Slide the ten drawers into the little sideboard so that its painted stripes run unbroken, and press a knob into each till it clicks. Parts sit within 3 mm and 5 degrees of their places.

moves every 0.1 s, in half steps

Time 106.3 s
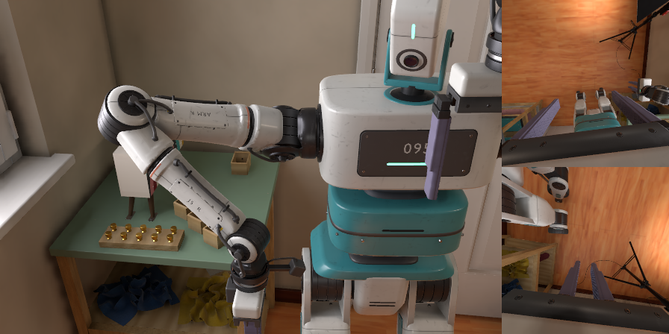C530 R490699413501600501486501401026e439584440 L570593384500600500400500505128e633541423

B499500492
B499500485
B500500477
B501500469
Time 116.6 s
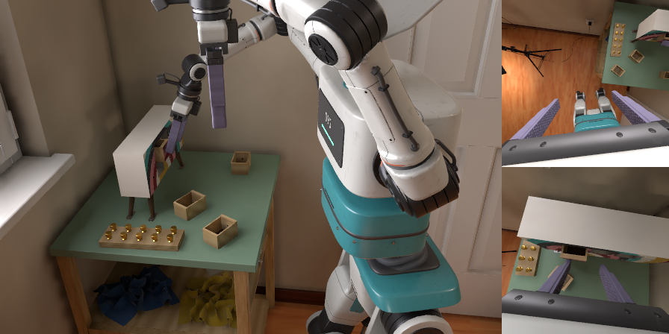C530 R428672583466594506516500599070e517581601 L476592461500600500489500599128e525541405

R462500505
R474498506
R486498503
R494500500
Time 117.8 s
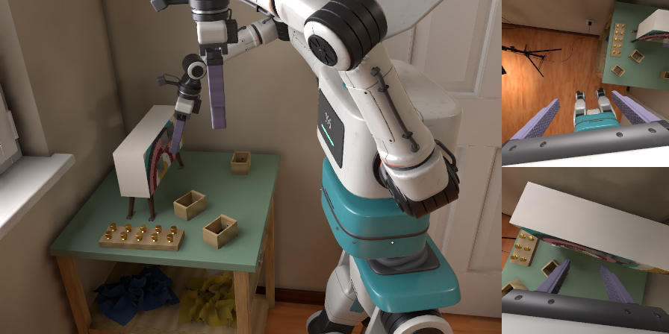C530 R429674587468595501501499600074e522587605 L476593461500600500489500599128e525541405

R587544566503432484500
R592546571507426483500
R594546573509424483500
R594548573511424485500e551622506
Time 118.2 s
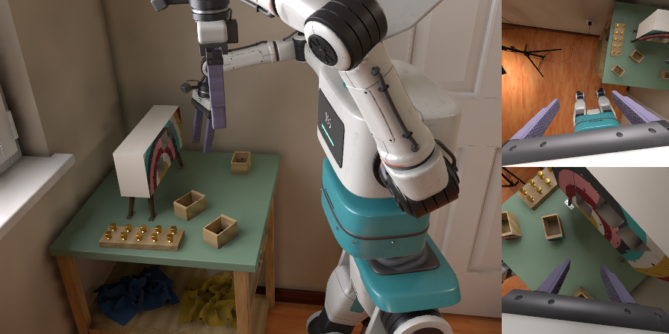C530 R450684604483598490444499583074e536609613 L476593461500600500489500599128e525541405

R594548575513424485500
R594548581515426487500
R590546580517430489500
R577544570516438493500
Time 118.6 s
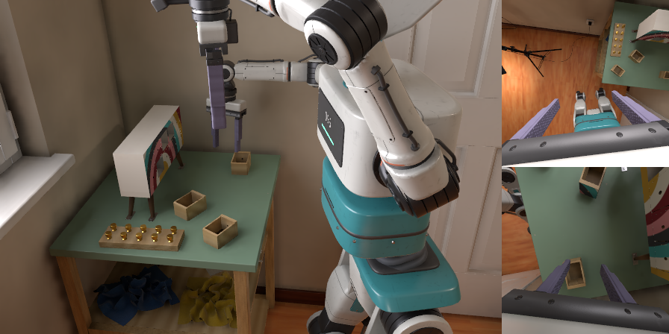C530 R468694618495600492411499546074e546627611 L476593461500600500489500599128e525541405

R560538558514450495500
R539530539510468495500
R520522521506484498500
R509510509504494500500
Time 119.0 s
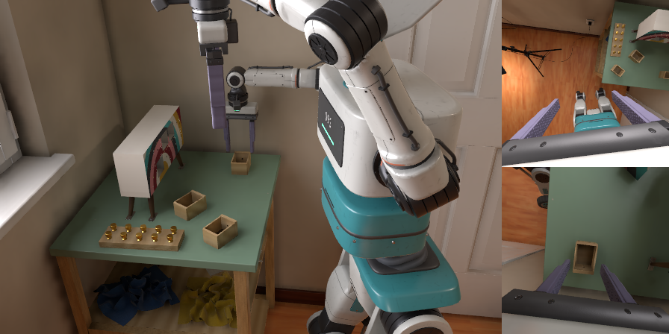C530 R479702629500600499401500515074e552631610 L476593461500600500489500599128e525541405

R502502504
hold
hold
hold
hold
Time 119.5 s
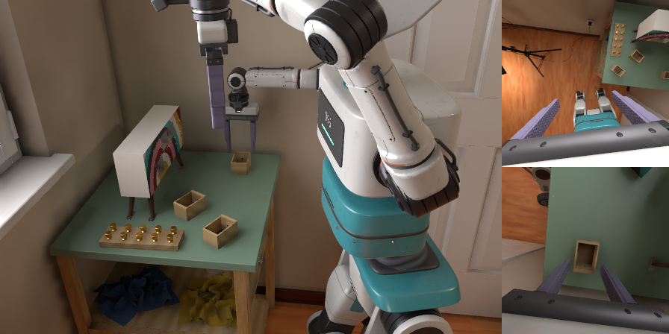C530 R479702629500600500401499514074e552631610 L476593461500600500489500599128e525541405

R500510500
R500522500
R500536500
R500544498e496500500
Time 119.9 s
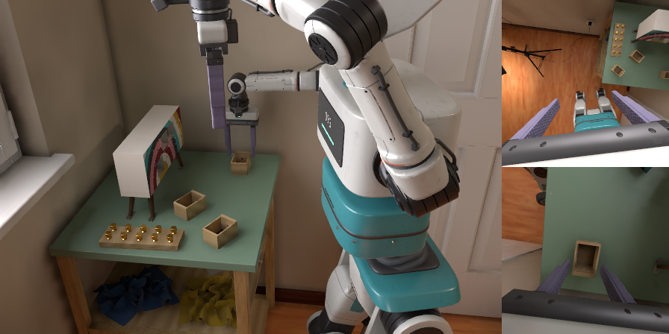C530 R479707629500600500401500514074e552632610 L476593461500600500489500599128e525541405

R502538500
R502524500500500498460
R500512500500500500460
R498504500500500500460
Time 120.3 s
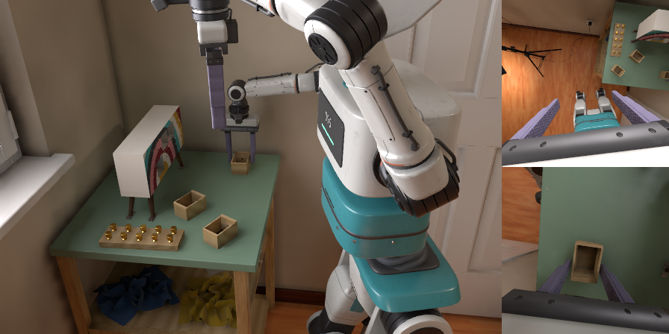C530 R480713629500600500401500515060e551632610 L476593461500600500489500599128e525541405

R500500500500500500460
R500500500500500500490
R500500500500500500490
R498498500500500500490
R496488496500502500500
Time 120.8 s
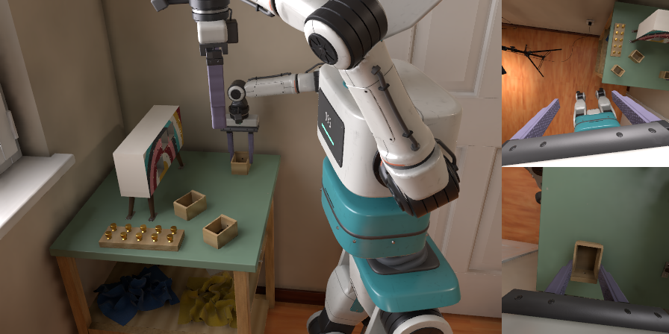C530 R480713629500600500401500515057e551632610 L476593461500600500489500599128e525541405

R493476490500508500500
R480462471500522500500
R464454451500540500500
R444456426500560500500
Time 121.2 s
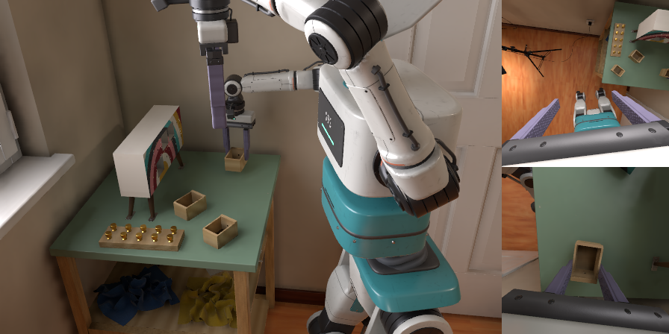C530 R476707624500600500404500527057e549630610 L477592461500600500489500599128e525541405

R435462411500572500500
R442468420500568500500
R453474435498556500500
R458480441496550502500
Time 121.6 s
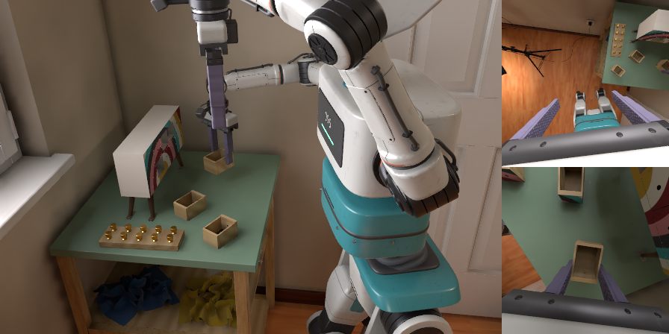C530 R464699607501600501428500569057e537625611 L476593461500600500489500599128e525541405

R453480433498554502500
R440474418500568500500
R429466407500576500500
R425464405500576500500e408538447
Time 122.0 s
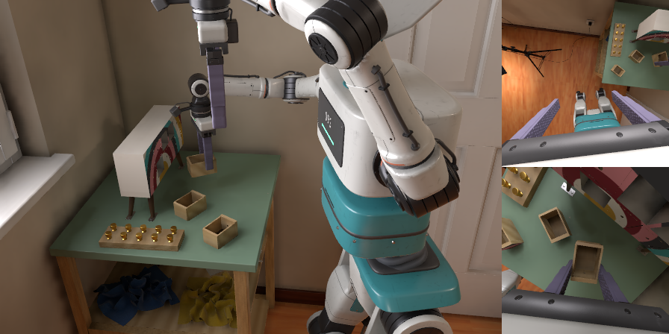C530 R451693589501600500473500596057e523638603 L476593461500600500489500599128e525541405

R430468417500570500500e415502458
R437476440500554502500e431490465
R447484464498534502500e450490472
R465492485498516502500e471490484
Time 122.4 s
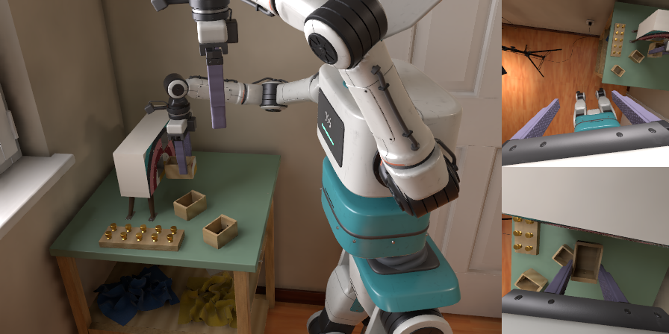C530 R437687575501600500514499599057e507638594 L476592461500600500489500599128e525541405

R480498497e486490495
hold
hold
hold
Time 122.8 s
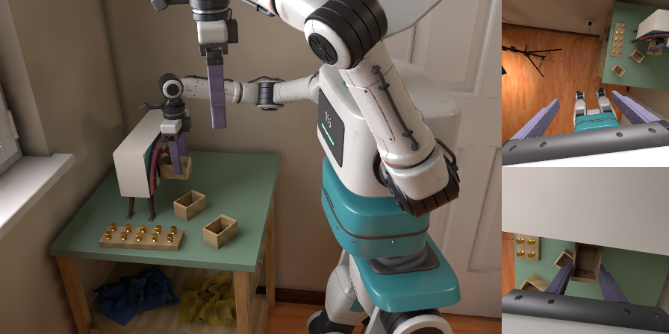C530 R435687574500600500516500599057e505636593 L476593461500600500489500599128e525541405

R494498502
R490498503
R482500503
R472500506
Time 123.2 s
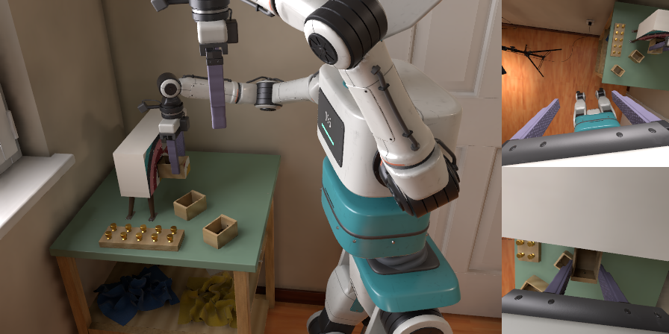C530 R432687575500600500516500599057e503636592 L476593461500600500489500599128e525541405

R460500507
R454500507
R460500507
R472500504500498502513
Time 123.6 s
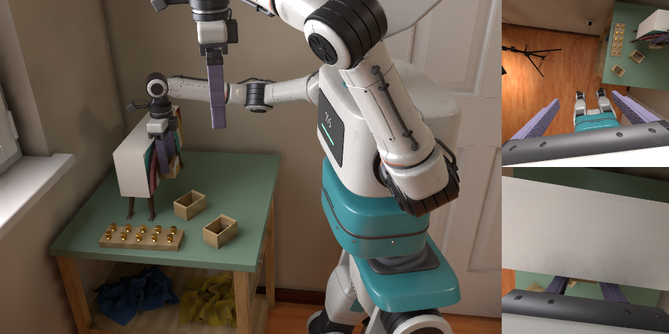C530 R424687576501600500516500599057e496635586 L476593461500600500489500599128e525541405

R486500503
R496498502502500502500
R500500500
hold
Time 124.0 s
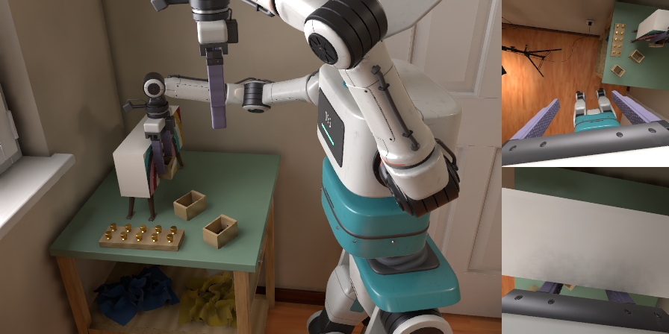C530 R422687577500600500515500599070e495634585 L476593461500600500489500599128e525541405

hold
R504500500
R526500496
R551500490
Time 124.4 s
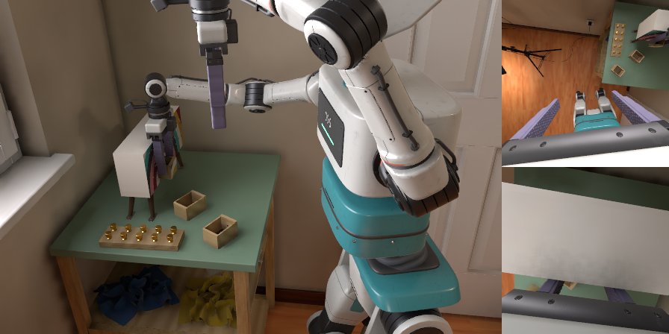C530 R424687576500600500515500599070e497635587 L476593461500600500489500599128e525541405

R564500491
R560500496498500502500
R542498525501502514500
R522496553504502524500
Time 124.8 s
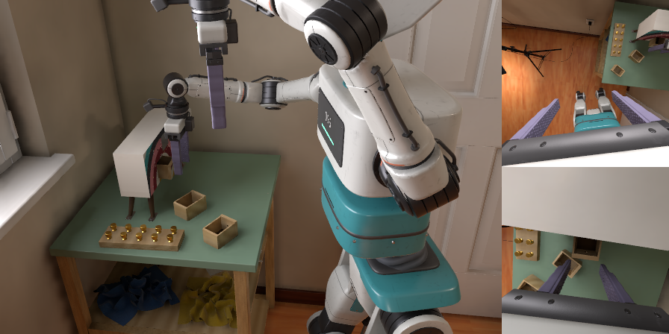C530 R436687577494600501516500599070e510636597 L476593461500600500489500599128e525541405

R493494545501500518500
R467496520
R454500507500500500500
R454502505
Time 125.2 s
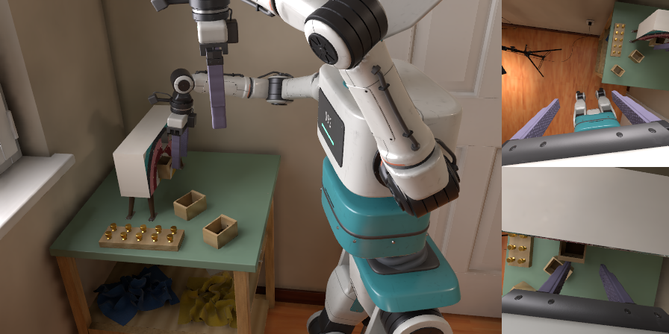C530 R432686583486599502516501599070e512635598 L476592461500600500489500599128e525541405

R456500507
R458498507
R472500504
R484500503
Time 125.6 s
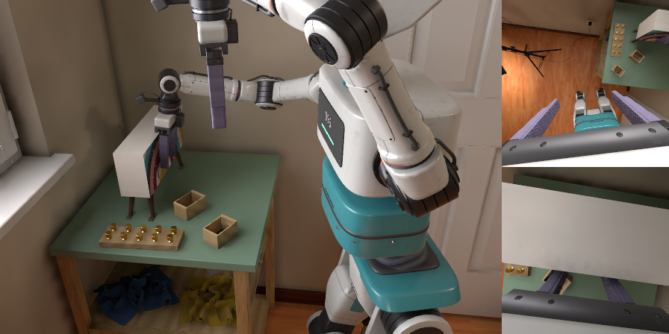C530 R423686585487599502516500599070e504635593 L476593461500600500489500599128e525541405

hold
R498500500
hold
hold
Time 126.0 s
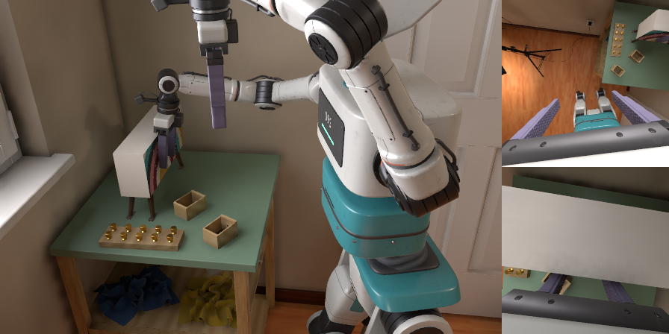C530 R422686585487599502516500599070e504635593 L476593461500600500489500599128e525541405

R510502495500492504504
R521508488500482506500
R538520475501460508500
R551528462499438512500
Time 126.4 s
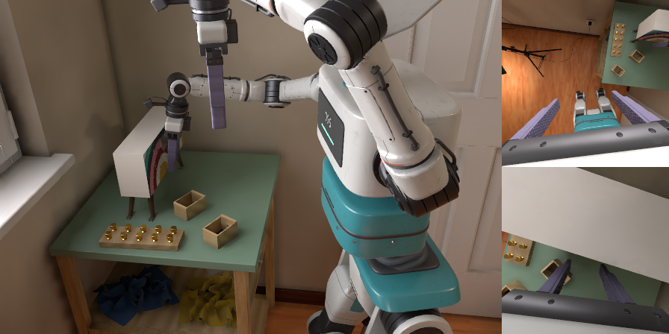C530 R427688582482598500500500600070e511636597 L476593461500600500489500599128e525541405

R562536449497418514500e584478552
R566542439493406517500
R560544441491412515500
R551542452491428511500
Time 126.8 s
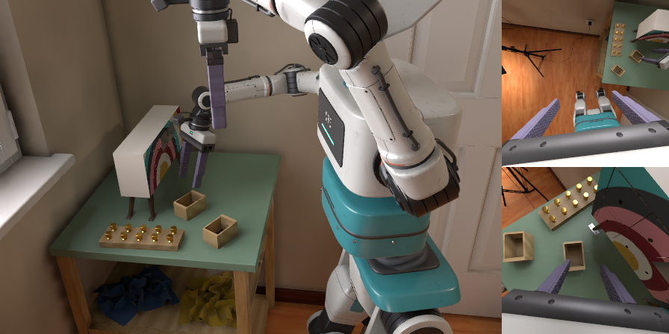C530 R442698569476595481435499576074e527631607 L477592461500600500489500599128e525541405

R534534469492452507500
R517522485494476504500
R508512495496490502500
hold
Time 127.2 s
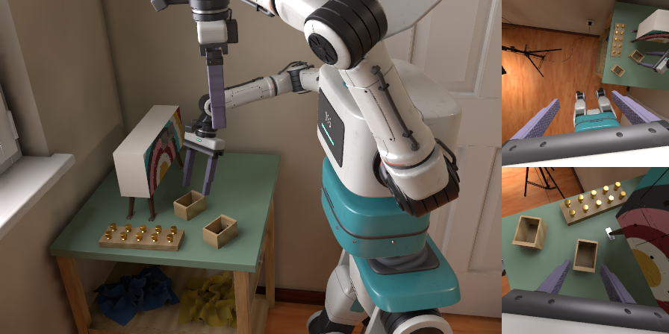C530 R445703566477594474422499563074e531629608 L476593461500600500489500599128e525541405

R500500500
hold
hold
hold
R500510500500500498500
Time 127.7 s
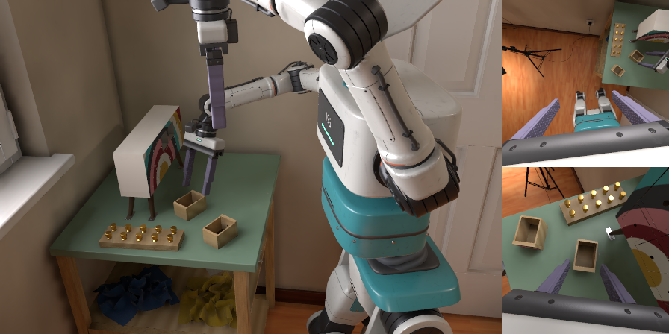C530 R445702566477594473422499563074e531629608 L476593461500600500489500599128e525541405

R500522500
R502536498
R504544500
R502538500502502498500
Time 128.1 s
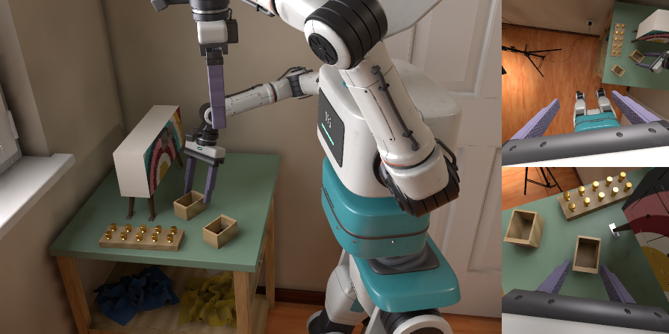C530 R446711566479594474422500563074e530633607 L476593461500600500489500599128e525541405

R500526500502500498460
R498512500500500500460
R500504500500500500460
hold
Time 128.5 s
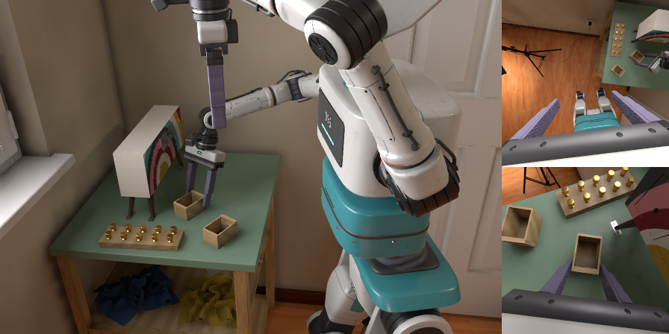C530 R445713566479594474423500563058e530635606 L476593461500600500489500599128e525541405

R500500500500500500460
R500500498500500500490
R500498500500500500490
R500488502500502500490
R501472508500506500500
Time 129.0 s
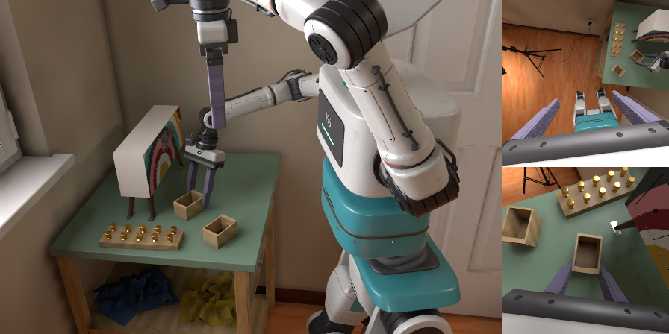C530 R445712566479594474423500564057e530634606 L476593461500600500489500599128e525541405

R502452524500518500500
R501436544500534500500
R505424568500550500500
R506416584500562500500
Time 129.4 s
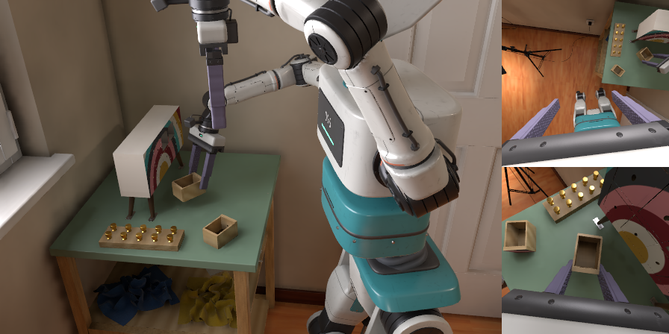C530 R446699575473594481441500581057e534620611 L476593461500600500489500599128e525541405

R507414594500570500500
R505416596500572500500e520366497
R503420592500568500500e521402490
R500428584500562500500
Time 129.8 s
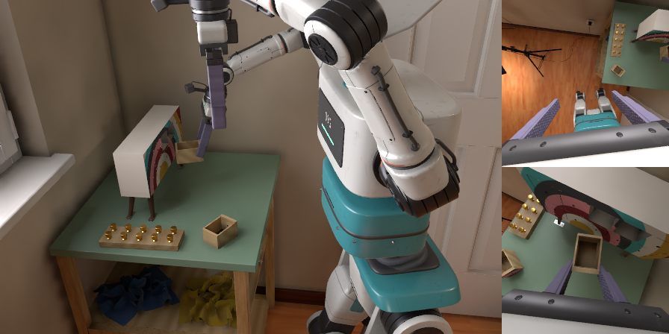C530 R447683593467594495484500599057e539593612 L476593461500600500489500599128e525541405

R493446567500546500500
R483466545500530500500
R482484523502516500500
R485496509
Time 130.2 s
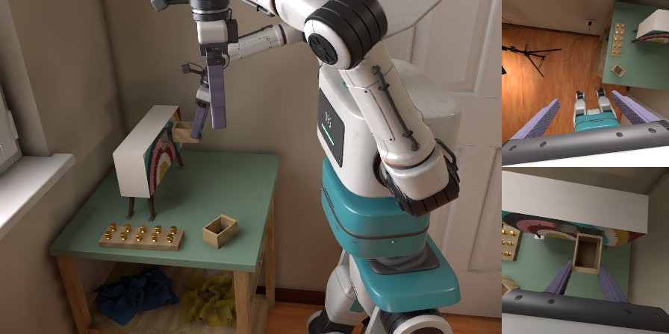C530 R445672606467594505515500599057e539591611 L476593461500600500489500599128e525541405

R490500503
hold
hold
hold
R496500500
